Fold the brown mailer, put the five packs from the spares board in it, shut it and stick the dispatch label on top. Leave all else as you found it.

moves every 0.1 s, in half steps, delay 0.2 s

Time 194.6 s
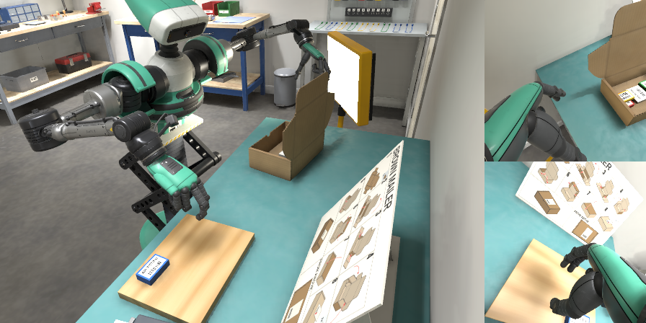C532 R460622397500600500587500451055t515512624i524581625m506582626r490540566l479539559e366589448 L559604571475591466419500558096t515512623i524394624m506394625r490460566l479461560e501585666

R433504402499496502500
R438504411
R460502442497498501500
hold
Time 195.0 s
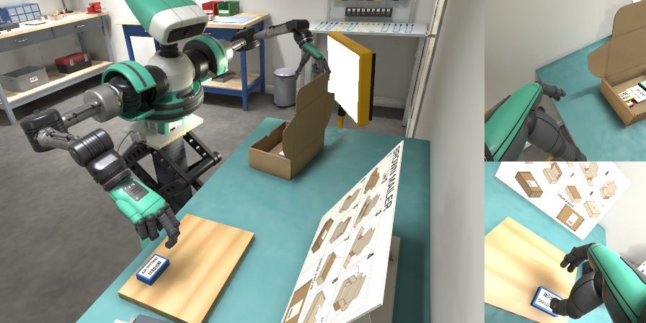C532 R447622378500600501589500454055t515512624i524581625m506582626r490540566l479539559e369590446 L559604571475591466419500558096t515512623i524394624m506394625r490460566l479461560e501585666

hold
hold
R500498500500500500500
R500506504
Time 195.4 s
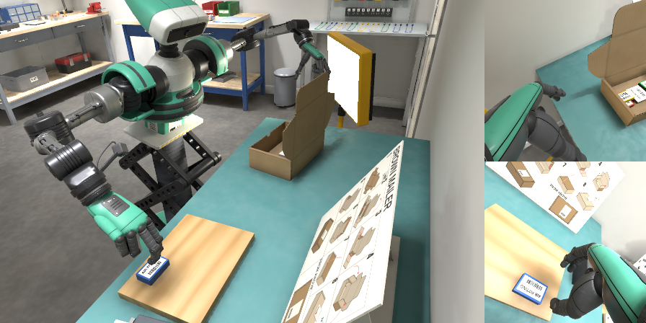C532 R443623372500600500589500454055t515512624i524581625m506582626r490540566l479539559e370590446 L559604571475591466419500558096t515512623i524394624m506394625r490460566l479461560e501585666

R505538524
R508576543
R506594542
R504588528
